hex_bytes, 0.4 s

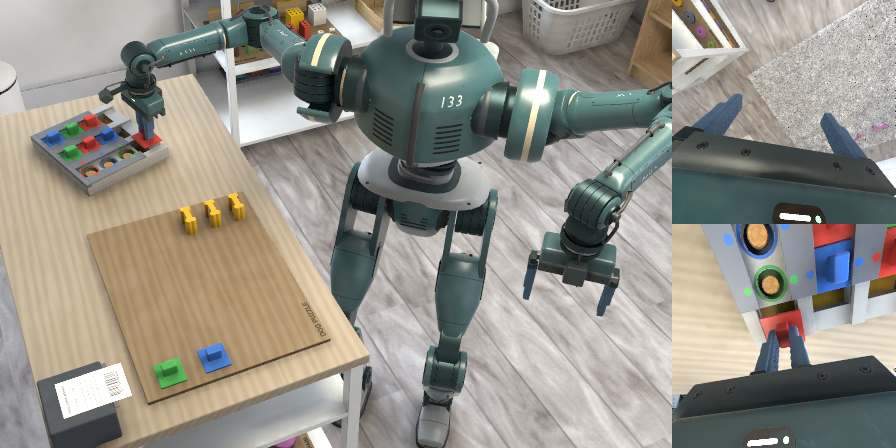R -428 1178 1606, -5 100 6, -70 -8 71, 15. L 400 1006 925, 0 100 0, 96 0 -29, 110. Base. Camera 2092, 1 67 74, 100 -2 0

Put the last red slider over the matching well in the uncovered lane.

8247ED8808D082F804EA8800800800800800800000800800800
